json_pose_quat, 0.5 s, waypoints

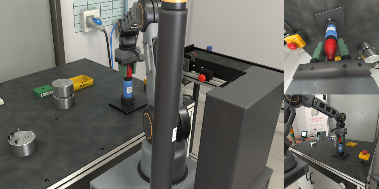R 452 -238 164, 1 -1 -100, 6 100 -1, 39. Base. Camera -398 625 660, 59 -67 -44, -74 -67 3
{"arm": {"position": [0.452, -0.238, 0.164], "rotation": [0.005, 0.031, 0.999, -0.006], "gripper": 0.039}, "base": [0.000, 0.000, 0.000]}

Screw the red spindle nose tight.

{"arm": {"rotation": [0.000, -0.531, 0.847, -0.008]}}
